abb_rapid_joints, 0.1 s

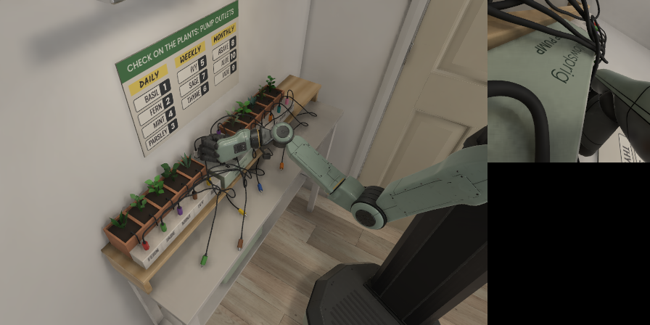R joints 76 22 87 65 -52 -142, 410 -665 179, 38 -91 -16, 92 38 2, 2, tips 21 42 128, 24 73 130, 8 52 89, -14 48 80. Torso joints 580. Base. Camera 733 49 884, -39 -58 -72, -83 56 0
MoveAbsJ [75.7,22.2,87.4,64.7,-52.0,-142.3], vmax, fine, tool0;
g_MoveTo 1.9;
Set_thumb [21.5,41.5,127.8];
Set_index [24.0,72.6,130.1];
Set_middle [8.0,52.5,89.1];
Set_ring [-13.5,48.4,79.7];
Set_torso [579.6];
Set_base [0.0,0.0,0.0];

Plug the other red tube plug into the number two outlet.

MoveAbsJ [75.2,23.4,89.4,58.5,-54.5,-133.0], vmax, fine, tool0;
g_MoveTo 5.2;
Set_thumb [23.5,38.5,128.8];
Set_index [24.1,73.8,130.5];
Set_middle [8.0,52.0,88.7];
Set_ring [-13.5,48.5,80.2];
